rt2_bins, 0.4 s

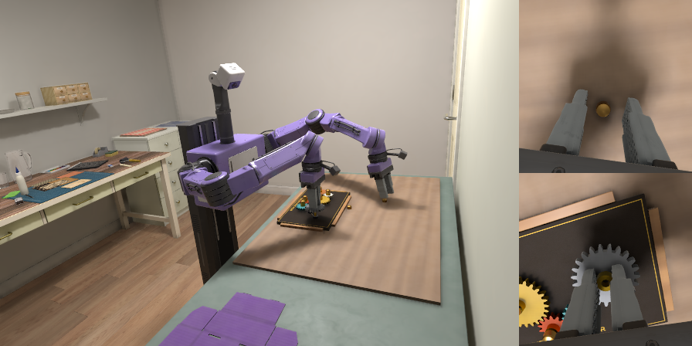R 504 -100 877, 1 0 -100, 4 -100 0, 16. L 680 140 848, 24 -4 -97, -16 -99 0, 38. Base. Camera 1012 -1064 1356, -58 76 -31, 81 57 -11

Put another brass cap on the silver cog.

0 128 128 125 128 128 130 255 127 128 124 128 128 128 152 128 128 128
